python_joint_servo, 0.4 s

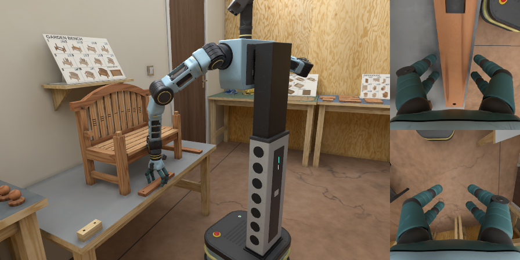R joints -61 50 85 134 89 -115 5, 215 -471 495, 0 0 -100, 100 -1 0, 44, tips 19 -30 131, 19 30 131, -19 30 131, -19 -30 131. L joints 46 48 -116 63 82 -25 44, 333 389 18, 0 0 -100, -96 -28 0, 66, tips 19 41 131, 19 -41 131, -19 -40 131, -19 41 131. Torso joints 795. Base. Camera -678 1105 648, 68 -68 -27, -71 -70 -3
right.servo_j([-1.066, 0.875, 1.483, 2.337, 1.550, -2.008, 0.086])
right.gripper.move(0.044)
right.move_thumb(0.019, -0.030, 0.131)
right.move_index(0.019, 0.030, 0.131)
right.move_middle(-0.019, 0.030, 0.131)
right.move_ring(-0.019, -0.030, 0.131)
left.servo_j([0.807, 0.840, -2.024, 1.102, 1.430, -0.442, 0.771])
left.gripper.move(0.066)
left.move_thumb(0.019, 0.041, 0.131)
left.move_index(0.019, -0.041, 0.131)
left.move_middle(-0.019, -0.040, 0.131)
left.move_ring(-0.019, 0.041, 0.131)
torso.move(0.795)
base.move(0.000, 0.000, 0.000)

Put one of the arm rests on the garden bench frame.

right.move_ring(-0.019, -0.029, 0.131)
left.servo_j([0.808, 0.840, -2.024, 1.102, 1.429, -0.441, 0.773])
left.gripper.move(0.031)
left.move_thumb(0.019, 0.025, 0.131)
left.move_index(0.019, -0.025, 0.131)
left.move_middle(-0.019, -0.024, 0.131)
left.move_ring(-0.019, 0.025, 0.131)
